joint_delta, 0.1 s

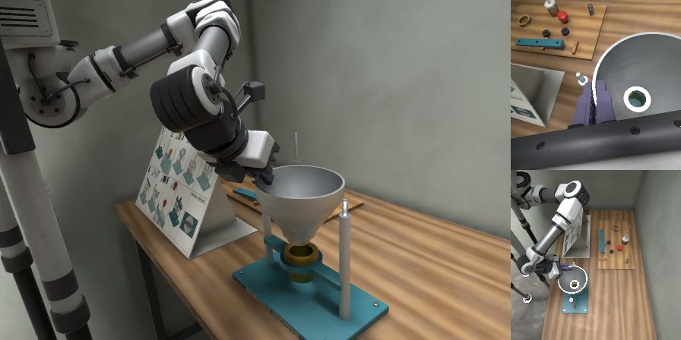R joints 35 113 104 118 95 111 -155, 393 -407 216, 72 10 -68, 13 -99 -1, 4. Torso joints 669. Base. Camera -11 -739 399, 72 62 -31, 63 -77 -8

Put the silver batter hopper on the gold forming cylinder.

R505504510502498487491496
